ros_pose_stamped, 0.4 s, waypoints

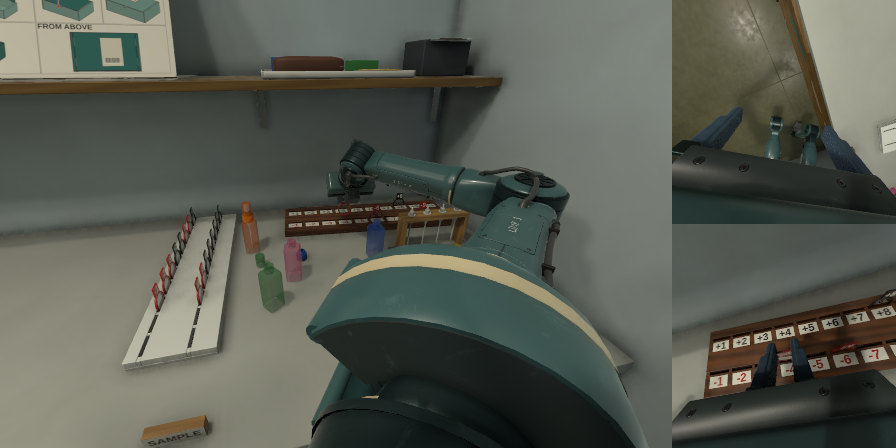R 325 -753 87, 37 -60 -70, -85 -52 0, 19. L 520 169 247, 0 0 -100, 0 -100 0, 110. Base. Head -67 29. Camera 65 -84 407, 34 -80 -49, -92 -39 0
right_pose: {position: {x: 0.3252, y: -0.7526, z: 0.0869}, orientation: {x: 0.806, y: -0.450, z: 0.336, w: 0.187}}
right_gripper: {position: 0.0193}
left_pose: {position: {x: 0.5200, y: 0.1691, z: 0.2471}, orientation: {x: 1.000, y: 0.001, z: 0.000, w: 0.000}}
left_gripper: {position: 0.1100}
base: {forward: 0.0000, left: 0.0000, turn_left: 0.000}
head: {pan: -1.166, tilt: 0.509}

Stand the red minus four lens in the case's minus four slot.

right_pose: {position: {x: 0.3251, y: -0.7534, z: 0.0830}, orientation: {x: 0.805, y: -0.451, z: 0.336, w: 0.187}}
right_gripper: {position: 0.0163}
base: {forward: -0.0002, left: 0.0001, turn_left: 0.000}
